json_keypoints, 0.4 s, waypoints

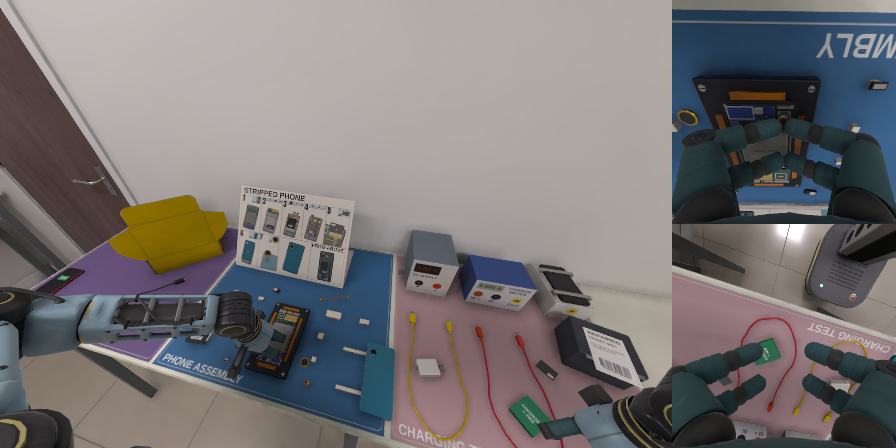R 299 -339 131, 0 0 -100, -32 95 0, 35, tips 19 -26 110, 19 26 110, -19 26 111, -19 -26 110. L 360 275 23, 17 0 -98, -2 100 0, 2, tips 19 8 109, 19 -10 109, -19 -7 108, -19 7 108. Base. Camera 136 21 646, 77 20 -61, 25 -97 0
{"right": {"points": [298.9, -339.0, 250.7, 308.0, -364.8, 130.6, 290.3, -312.3, 130.8], "thumb": [18.6, -25.8, 110.1], "index": [18.6, 25.8, 110.3], "middle": [-18.6, 25.9, 110.6], "ring": [-18.6, -25.8, 110.3]}, "left": {"points": [338.9, 275.0, 140.9, 359.6, 286.2, 22.7, 360.0, 264.6, 22.7], "thumb": [18.6, 8.2, 109.3], "index": [18.6, -9.6, 109.2], "middle": [-18.6, -6.8, 108.0], "ring": [-18.6, 6.7, 108.4]}, "base": [0.0, 0.0, 0.000]}

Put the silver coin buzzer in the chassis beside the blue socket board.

{"right": {"points": [299.1, -339.2, 250.6, 308.2, -364.9, 130.5, 290.5, -312.5, 130.7], "thumb": [18.6, -26.1, 110.1], "index": [18.6, 25.1, 110.8], "middle": [-18.6, 25.7, 110.5], "ring": [-18.6, -25.1, 110.8]}, "left": {"points": [339.7, 276.0, 132.5, 360.4, 286.4, 14.4, 360.8, 266.4, 14.4], "thumb": [18.6, 6.1, 108.0], "index": [18.6, -6.6, 107.2], "middle": [-18.6, -5.6, 107.0], "ring": [-18.6, 5.6, 107.9]}, "base": [-0.2, 0.0, 0.000]}
